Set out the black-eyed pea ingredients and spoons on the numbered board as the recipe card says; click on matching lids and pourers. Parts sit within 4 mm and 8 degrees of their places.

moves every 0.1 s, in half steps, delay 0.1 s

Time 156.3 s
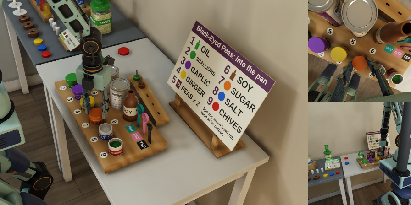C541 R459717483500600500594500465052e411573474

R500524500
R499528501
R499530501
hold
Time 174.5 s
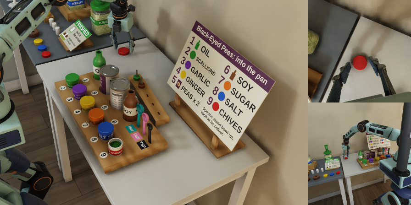C541 R475732609507598518594500465062e422631530

hold
hold
R500482497
R500460492
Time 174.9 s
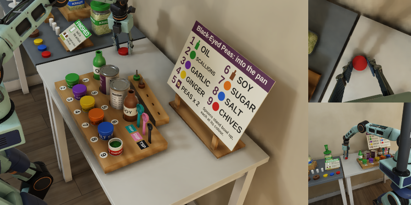C541 R475733609507598518594500465052e422630530

R500442475
R501440450
R501444425
R500450405499498501500
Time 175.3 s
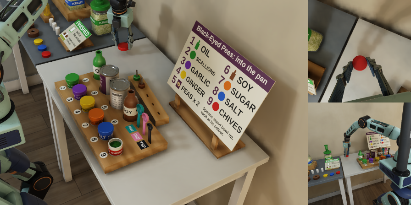C541 R475721601507598519594500465052e419614523

R500452397e485410444
R502454395499498501500e485420441
R500456397
R502456395497498500500
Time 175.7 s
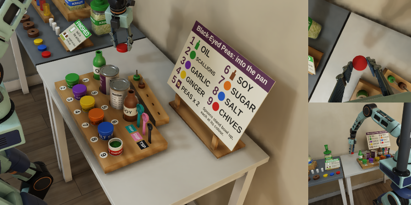C541 R476710579507598520594500466052e416595509

R503454394
R503456397499498501500
R503458397
R504462392497498500500
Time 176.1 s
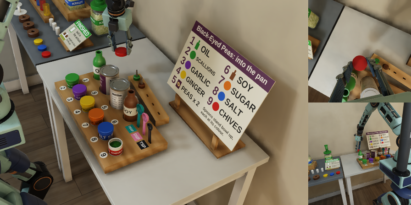C541 R476699553507598520594500467052e413582493

R502470392
R503478391497498503500
R503484388497498503500
R504486387499498501500
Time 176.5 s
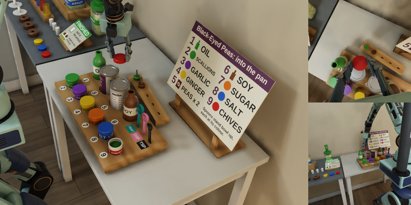C541 R476694532506598519595500469052e409574479

R504484387
R503484388497498500500
R503486385
R503488385497498500500
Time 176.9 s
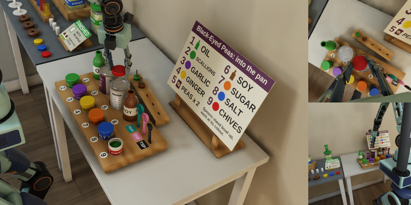C541 R477691508506598519595500470052e405570467

R503494388
R503504388499498501500
R503522391
R503540394
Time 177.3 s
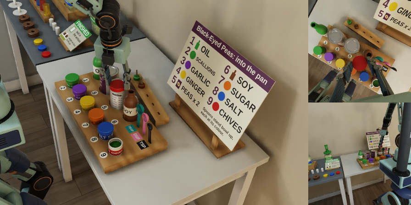C541 R477690483506598520596500471052e404569460

R503550400499498499500e534508500
R503554402
R503552411
R503548417
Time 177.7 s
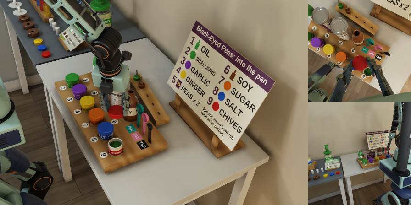C541 R478701461506598520596500472052e413572459

R502536438499498501500
R501522459
R500512480
R500504494499500499500
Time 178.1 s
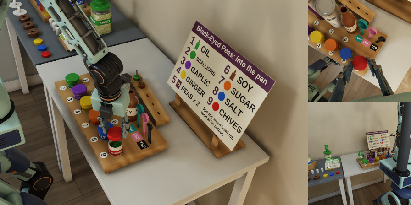C541 R478708449505598519596501473052e419574457

hold
hold
hold
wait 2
R499516499
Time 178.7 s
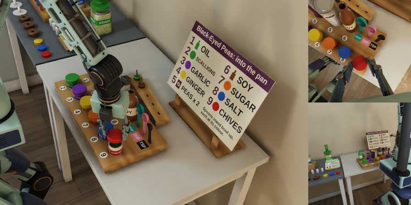C541 R478708449505598519596500473052e419574457

R500530497
R500530497
R500520500
R499514501
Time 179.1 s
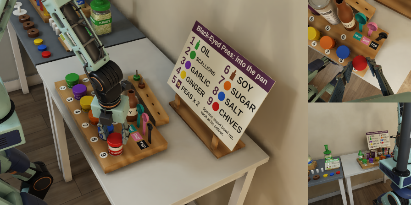C541 R478714448505598519596500473052e424576457

R500514500
R500512500
R500510500
R500506500
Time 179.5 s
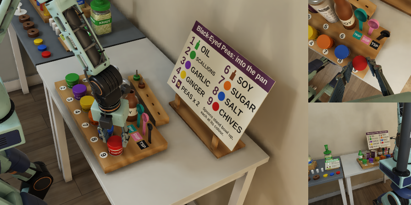C541 R478716448505598519596500473052e426577457

R500504500
hold
hold
R501510501
R500518503
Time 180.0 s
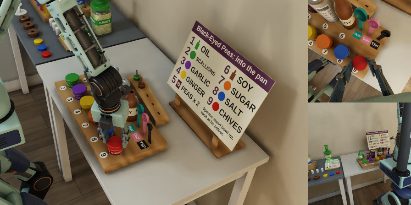C541 R478717448505598519596500473052e426577457

R500524503500500500500
R501528504
hold
hold
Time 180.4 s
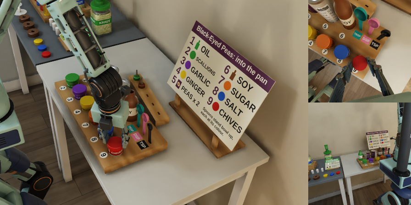C541 R478717448505598519596500473052e427578456

hold
R500518503
R500508503
R499498501
R499488501
R500486500
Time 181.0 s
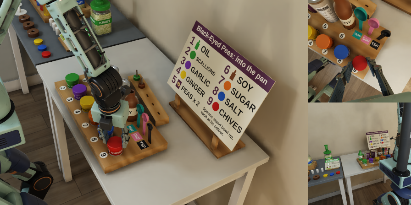C541 R478716449505598519596500473052e425577457

hold
hold
hold
hold
